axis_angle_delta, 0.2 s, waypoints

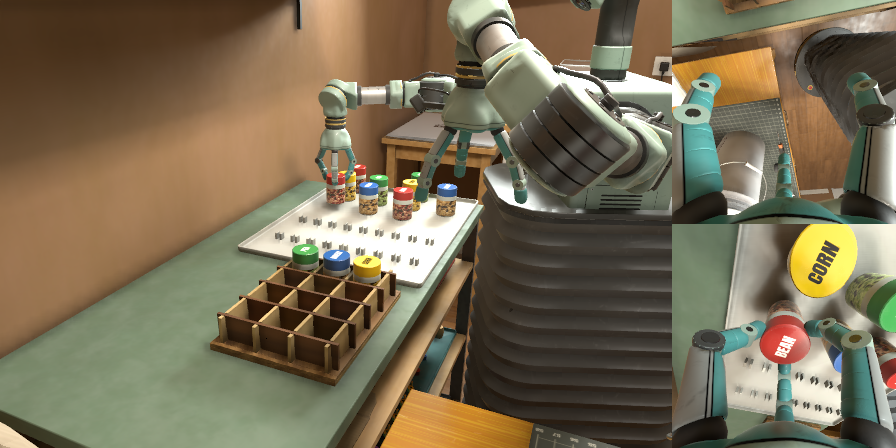R 560 -512 98, 0 0 -100, -88 48 0, 49, tips 0 -31 146, 28 17 146, -28 17 146. L 304 255 328, 0 0 -100, 0 -100 0, 142, tips 0 82 147, 71 -41 147, -71 -41 147. Base. Camera 444 1089 594, 7 -93 -37, -100 -7 0

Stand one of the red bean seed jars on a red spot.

right position: -0.1 0.0 5.1; gripper: 3.4; thumb: 0.0 3.3 -1.6; index: -3.9 -2.3 -2.5; middle: 3.8 -2.3 -2.5
left position: -0.1 0.0 0.0; rotation: -0.59 -0.81 0.00 0.1
base: 0.0 0.0 0.0
